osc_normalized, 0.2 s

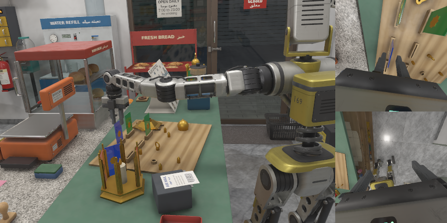R 388 -217 416, 0 0 -100, 0 -100 0, 110. L 320 715 130, 0 0 -100, -47 -88 0, 28. Base. Camera -899 686 603, 93 -16 -34, -18 -98 -5

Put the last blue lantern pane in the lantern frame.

[0.000, 0.000, 0.000, 0.000, 0.000, 0.000, -1.00, 0.001, 0.000, -0.075, 0.000, 0.000, 0.000, 0.49, 0.000, 0.000, 0.000]
